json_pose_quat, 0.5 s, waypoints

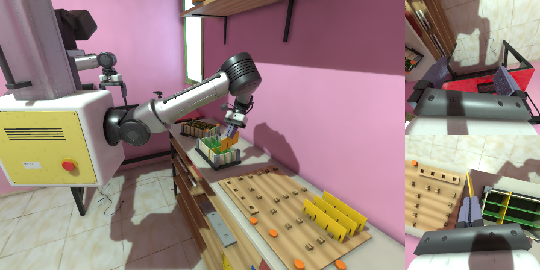R 243 -582 190, -43 38 -82, 68 74 -1, 2. L 448 12 336, 0 0 -100, 0 100 0, 94. Base. Camera -563 -456 557, 91 0 -41, 0 -100 -1
{"right": {"position": [0.243, -0.582, 0.190], "rotation": [0.284, -0.348, -0.887, -0.105], "gripper": 0.002}, "left": {"position": [0.448, 0.012, 0.336], "rotation": [0.000, 0.000, -1.000, 0.000], "gripper": 0.094}, "base": [0.000, 0.000, 0.000]}

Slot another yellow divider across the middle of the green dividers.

{"right": {"position": [0.359, -0.533, 0.176], "rotation": [0.255, -0.504, -0.810, -0.159], "gripper": 0.000}, "left": {"position": [0.449, 0.012, 0.336]}}
